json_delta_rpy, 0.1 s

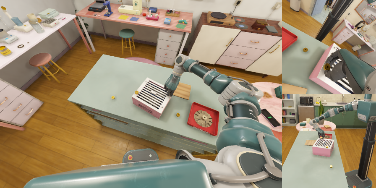R 492 -251 133, 1 0 -100, -82 57 -1, 18, tips 13 29 124, 24 64 125, 7 62 125, -10 40 60, -21 40 54. Base. Head -5 58. Camera 124 -10 738, 53 -4 -85, -9 -100 0

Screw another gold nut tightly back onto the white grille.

{"arm": {"rotation": {"roll": 0.2, "pitch": 0.0, "yaw": -11.3}, "grip": 0.03, "thumb": {"thumb_x": 0.9, "thumb_y": 0.9, "thumb_z": -0.6}, "ring": {"ring_x": 0.0, "ring_y": 0.5, "ring_z": -1.4}}}
